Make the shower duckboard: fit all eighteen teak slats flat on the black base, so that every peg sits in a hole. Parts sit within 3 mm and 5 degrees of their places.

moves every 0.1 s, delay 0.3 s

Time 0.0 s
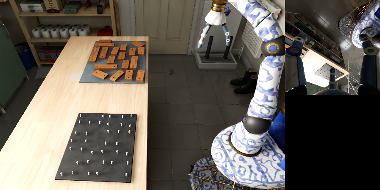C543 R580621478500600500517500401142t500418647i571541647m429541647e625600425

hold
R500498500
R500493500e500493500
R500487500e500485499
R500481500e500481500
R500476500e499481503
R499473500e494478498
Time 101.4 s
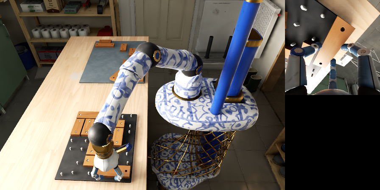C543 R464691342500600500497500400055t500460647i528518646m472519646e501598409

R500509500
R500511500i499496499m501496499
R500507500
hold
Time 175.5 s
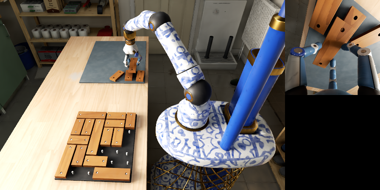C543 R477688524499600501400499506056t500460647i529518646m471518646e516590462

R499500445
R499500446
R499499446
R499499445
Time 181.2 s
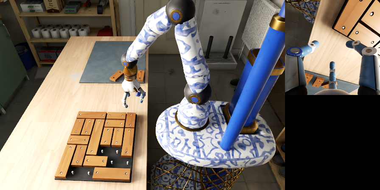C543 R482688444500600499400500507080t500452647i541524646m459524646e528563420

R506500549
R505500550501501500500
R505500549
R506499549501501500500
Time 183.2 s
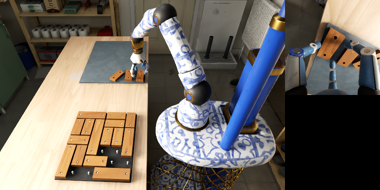C543 R489693510500600500401500512071t500457647i538522646m462522647e520580453

Rt500505499i496497499m505497499
Ri495496499m506496499
Rt500507499i494495499m507495499
R500498500t500507499
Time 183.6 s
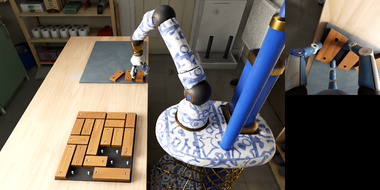C543 R488697510500600500401500511062t500460647i533520646m467520646e519582455

R501488500t500508498m503496499
R500478497500501500500t500507498m503496498
R498477486500505500500
R497483472500510500500
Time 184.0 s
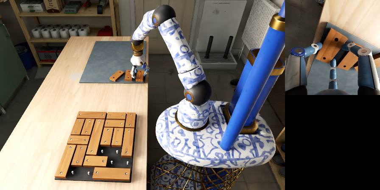C543 R488696510500600500401500511056t500461647i529519646m471519646e519582455

R495491459500513500500
R493497450500514500500
R493499446499515500500
R494499447499515500500
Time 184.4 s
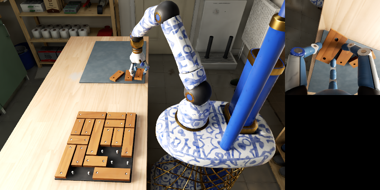C543 R488688504500600500402500519056t500461646i529519646m472519645e521576448

R493500446499515500500
R493500446499515499500
R493500447499515499500
R493500446499515500500t500507499m501496500
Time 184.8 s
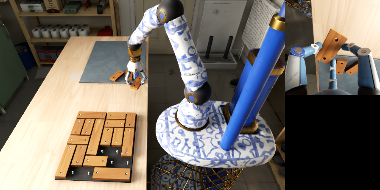C543 R485688481499600501409499540056t500461646i529519646m472519645e522569434

R493500447499515500500
R493499447499515500500
R492499448499515500500
R491500447499515500500
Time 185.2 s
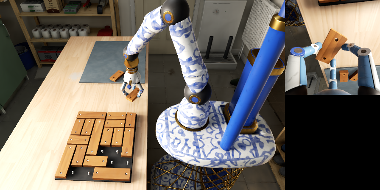C543 R482688454500600501422499563056t500461647i529519646m472519645e525564422

R489500447499515500500i497496499m503496499
R488500447499515500500
R490499447499515500500
R493499445499515500500
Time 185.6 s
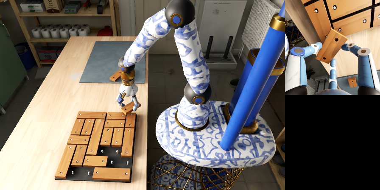C543 R479688430500600501439500579056t500461647i529519646m471519646e527562413

R497499445499515501500
R499500446499515501500
R497500446499515500500
R494499447499515500500
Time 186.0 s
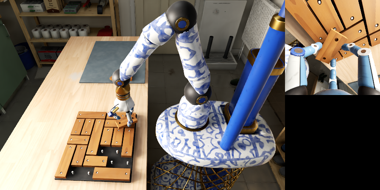C543 R475688406500600501459499591056t500461647i529519646m472519646e527562405

R493500446499515500500
R493500447499515500500
R494503454499514500500
R495506462499513501500
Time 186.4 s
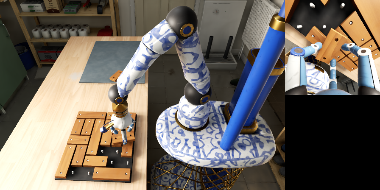C543 R474688386500600501478499598056t500461647i529519646m472519646e526563397

R497507474499509501500
R498506484499505500500
R499504493
hold
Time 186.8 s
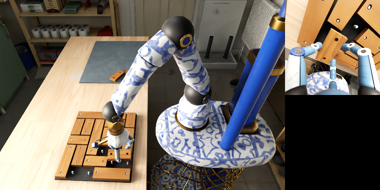C543 R472690364500600501501499600056t500461647i529519646m472519646e522566387

hold
hold
R501502500500500501500
R502505500
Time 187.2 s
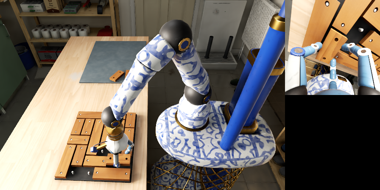C543 R471691361500600500504500600056t500461647i529519646m472519646e521568384

R502506500
R501506500
R500505500
R500503501
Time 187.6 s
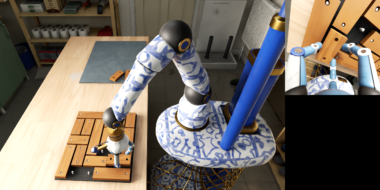C543 R472693361499600500504500600056t500461647i529519646m472519646e520568384

hold
hold
R500500500t500505499i498497499m502497499
R500501500t500502500i499499500m501499500
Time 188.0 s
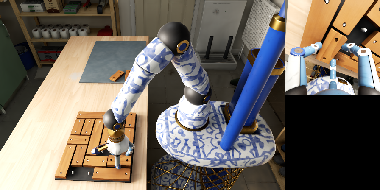C543 R472694361500600500504500600056t500461647i529519646m472519646e519569383

Rt500499500i501500500m499500500
Rt500498500i502501500m498501500
Rt500498500i502501500
R500499500t500497500i503501500m497501500
R500492500t500494500i507503500m492504500
R500485502500499500500t500492500i510504501m489505501
R501484514500495500500t500495500m490504501
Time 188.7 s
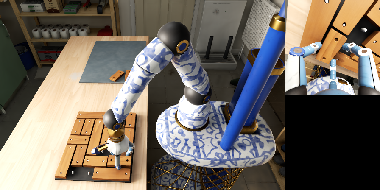C543 R472695361500600500504500600059t500459647i530520646m471520646e519569383

R500487528500490500500
R499492542501486500500i503501500m497500500
R500498551501485500500i502500500
R500500553500485500500
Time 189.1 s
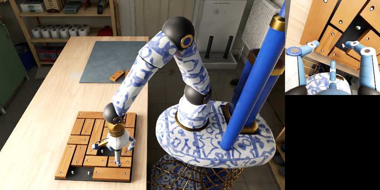C543 R472690363499600500500500600076t500452647i538524647m461524646e522567386

R499500555500484499500
R499500554501484499500
R500500555501484500500
R500499554501484500500
